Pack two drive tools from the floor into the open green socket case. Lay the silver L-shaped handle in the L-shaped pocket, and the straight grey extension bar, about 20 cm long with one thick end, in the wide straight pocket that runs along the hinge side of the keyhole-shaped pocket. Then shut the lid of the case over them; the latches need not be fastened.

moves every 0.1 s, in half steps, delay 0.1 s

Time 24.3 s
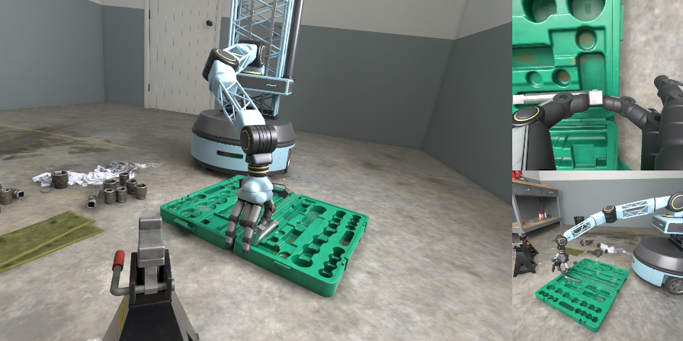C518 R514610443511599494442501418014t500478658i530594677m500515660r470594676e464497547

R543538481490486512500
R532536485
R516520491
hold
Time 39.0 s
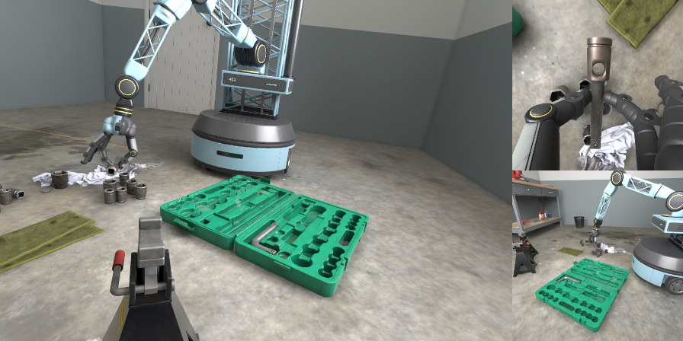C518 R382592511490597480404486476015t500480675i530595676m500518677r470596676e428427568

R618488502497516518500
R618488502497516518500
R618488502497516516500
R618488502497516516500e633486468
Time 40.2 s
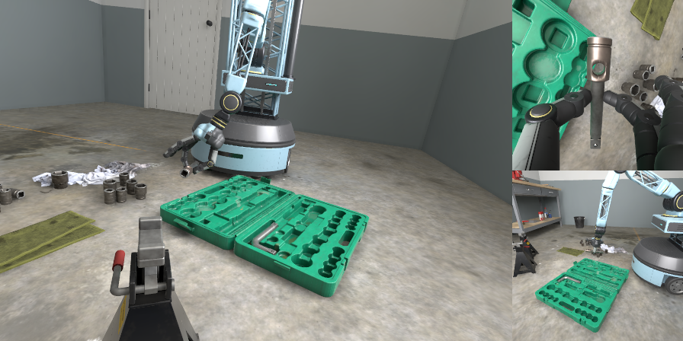C518 R450588512457589482410458509015t500480675i530595676m500517677r470595676e495416554

R614502502498516500500
R616504502498514498500
R614504502498514496500
R616506502500514494500
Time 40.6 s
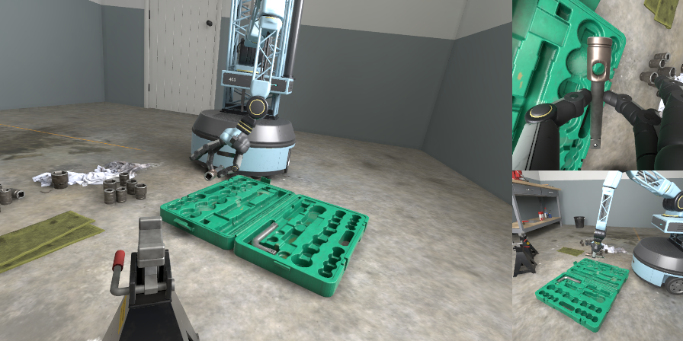C518 R476589513455588486411458520015t500480675i530595676m500517677r470595676e506417555

R612506502500514492500e526510501
R614510500500512490500e528512499
R614510502498512488500e526514499
R612512500498514486500e518514497
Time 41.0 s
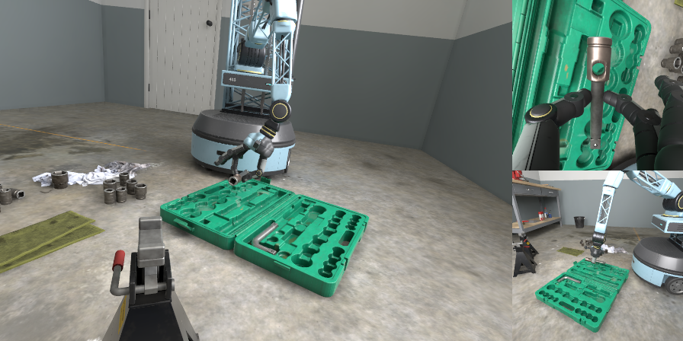C518 R500591514459590490412463529015t500480675i530595676m500517677r470595676e512419555

R612512502499514484500e518516497
R612512502499514484500e518516497
R612512502497512484500
R610512502497512484500
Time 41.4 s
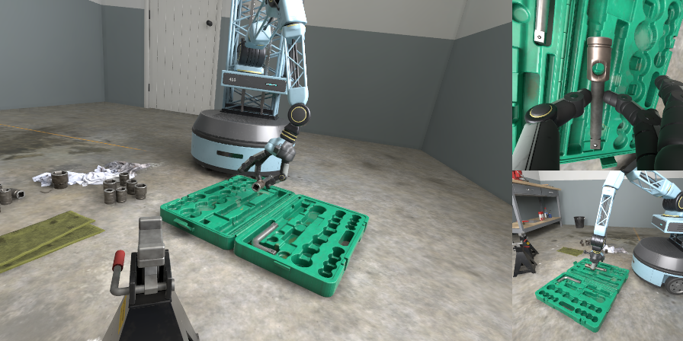C518 R523595514467594493412472539015t500480675i530595676m500517677r470595676e517423555

R612510500497514484500
R610512502499514484500
R604512502500512486500e530524499
R582508501498508488500e526520499
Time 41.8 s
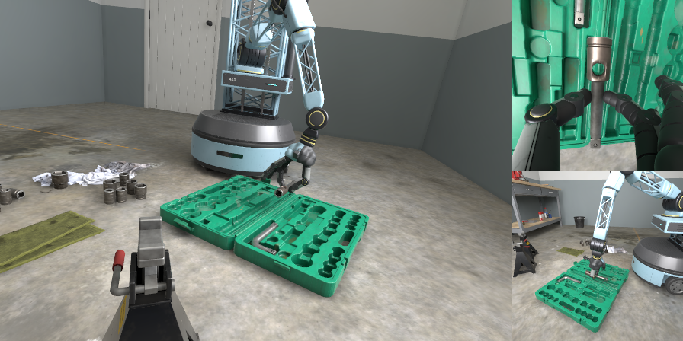C518 R545598515476597495414481547015t500480675i530595676m500517677r470595676e521427554

R560504500498506492500e508516496
R526500501
R508498500
R500494500500500498500
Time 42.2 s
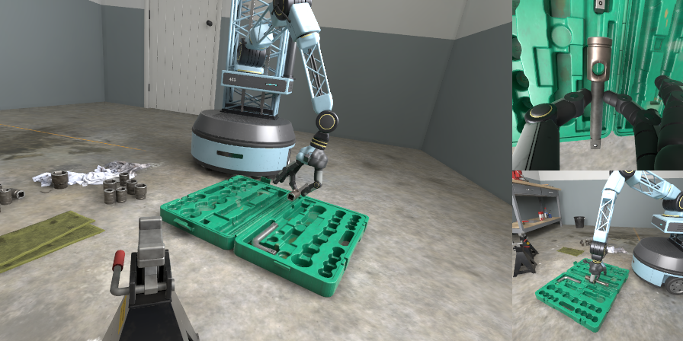C518 R556599515480598495415485551015t500480675i530595676m500517677r470595676e524431553

hold
R500498500
R502514502498500500500
R502534504e508530492
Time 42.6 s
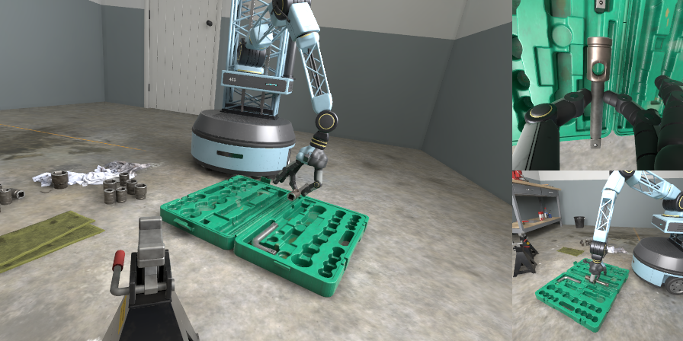C518 R556600515481598495415486551015t500480675i530595676m500517677r470595676e524431553

R502552506496502502500e506548486
R502558506e499554484
R504552506e504554486
R500546502t500514495m500479491r500499500
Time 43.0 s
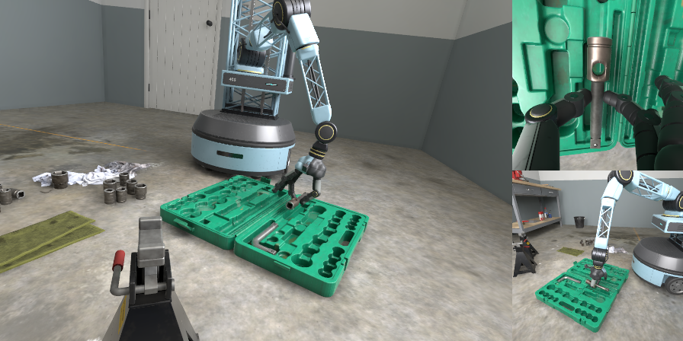C518 R556609516479598494416486552015t500480675i530595676m500517677r470595676e525440551

R500538500t500505498m500492497r500499500
R500532500t500499500m500501500r500501500
R502516500r500501500
Rt500495501i500510495m500508502r500510495
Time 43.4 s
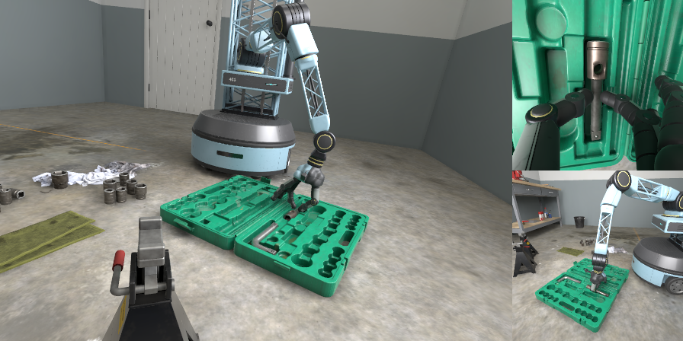C518 R557618516480598493416486552011t500481674i530595676m500515676r470595676e525448549

Rt500494501i500516491m500507501r500516491
Rt500493501i500515492
Rt500492501i500509494
Rt500491502r500504498
